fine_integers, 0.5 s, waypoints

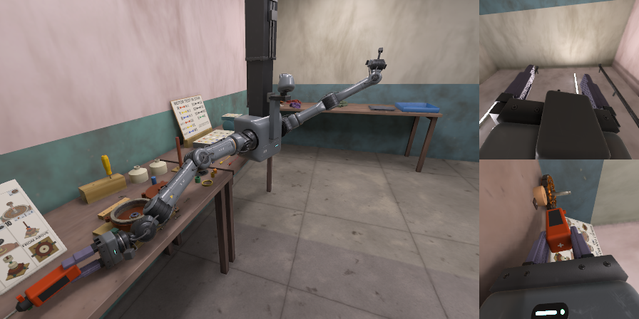R 157 -1117 866, -5 -100 -4, 3 -4 100, 43. L 444 752 1377, -26 97 3, -93 -25 26, 94. Base. Camera 821 -1148 1374, -61 70 -38, 76 65 -3
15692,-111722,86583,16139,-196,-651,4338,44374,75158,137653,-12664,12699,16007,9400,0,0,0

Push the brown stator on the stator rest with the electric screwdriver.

15892,-111731,86640,16156,-50,-517,3358,44355,75138,137618,-12624,12699,15966,9400,-1,0,-6
